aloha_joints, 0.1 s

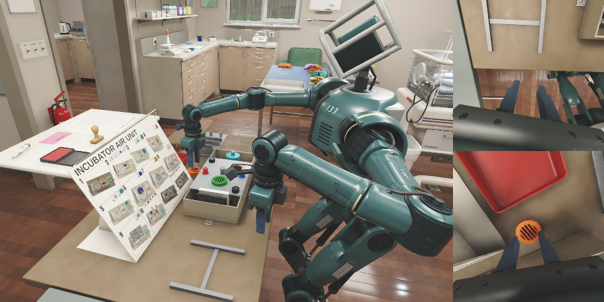R joints 86 9 -89 52 87 -88 66, 592 -68 55, 0 0 -100, -40 -92 0, 36. L joints 112 89 -99 122 -82 101 -166, 328 390 154, -1 -1 -100, -34 -94 1, 33. Torso joints 372. Base. Camera 377 952 630, 7 -89 -45, -100 -9 2
[1.961, 1.555, -1.734, 2.132, -1.430, 1.761, -2.894, 0.30, 1.498, 0.155, -1.548, 0.899, 1.510, -1.535, 1.152, 0.32, 0.372, 0.000, 0.000, 0.000]

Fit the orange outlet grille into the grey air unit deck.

[1.961, 1.555, -1.734, 2.132, -1.430, 1.761, -2.894, 0.30, 1.492, 0.153, -1.549, 0.896, 1.507, -1.530, 1.151, 0.63, 0.372, 0.000, 0.000, 0.000]
